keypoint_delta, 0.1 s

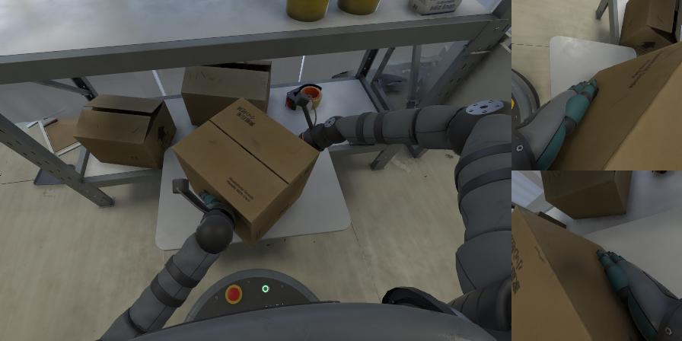R 10 546 345, -81 37 -45, -8 70 71, 29, tips 55 104 74, 27 144 96, 5 153 101, -17 145 98, -40 122 85. L -61 549 269, 44 41 80, 63 -77 5, 30, tips 55 -104 74, 27 -144 96, 5 -153 101, -17 -145 97, -40 -124 85. Camera 959, 0 86 51, 100 0 0

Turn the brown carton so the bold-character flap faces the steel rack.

R480519497519498474510505479t504498501i500499501m499498503r500498502l500500499 L518516495485498511479504505t505502501i499500501m499501502r499501501l500500500
